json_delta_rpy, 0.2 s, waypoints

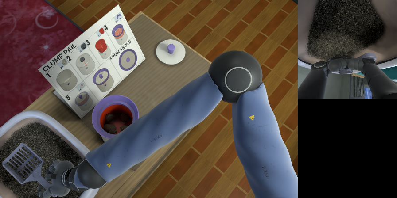R 780 160 147, 48 44 -76, -70 72 -3, 0, tips 0 -3 165, 15 -24 120, -15 32 178. Base. Camera 444 -27 1173, 30 -26 -92, -65 -76 0

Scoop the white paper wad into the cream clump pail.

{"arm": {"position": {"x": -0.7, "y": -12.9, "z": 0.9}, "rotation": {"roll": -0.1, "pitch": 1.7, "yaw": 0.1}, "thumb": {"thumb_x": 0.0, "thumb_y": 5.7, "thumb_z": -2.9}, "index": {"index_x": 0.0, "index_y": 0.0, "index_z": 0.2}, "middle": {"middle_x": 0.0, "middle_y": -16.4, "middle_z": -4.8}}, "base": {"forward": 0.0, "left": 0.3, "turn_left": 0.1}}
